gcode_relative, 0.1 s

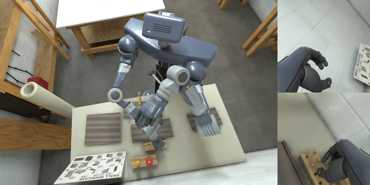R 456 220 865, -1 0 -100, 36 93 -1, 6, tips 15 31 125, 16 61 125, 7 43 74, -10 40 66, -21 39 60. L 462 117 1424, 51 0 -86, -83 28 -49, 30, tips 15 -25 124, 24 -69 125, 6 -69 125, -10 -40 66, -22 -39 59. Base. Camera 560 205 2031, -31 -26 -91, -49 87 -8

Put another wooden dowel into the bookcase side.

T1 G91 G1 X2.9 Y8.5 Z-5.8
T2 G91 G1 X0.0 Y0.0 Z0.0 A0.0 B0.0 C0.0 S30.1
